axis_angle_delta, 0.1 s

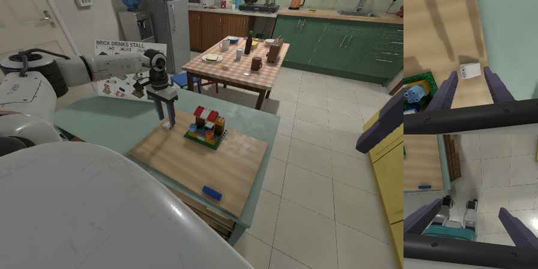R 363 -84 370, 0 0 -100, 0 -100 0, 128. L 439 532 52, 0 0 -100, -10 100 0, 58. Base. Head 41 45. Camera 131 53 512, 53 46 -71, 66 -75 0

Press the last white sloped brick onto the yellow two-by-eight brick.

right position: 0.0 0.0 0.0
left position: 0.0 0.0 -0.4; rotation: 0.22 -0.58 0.78 0.1
base: 0.0 0.0 0.0
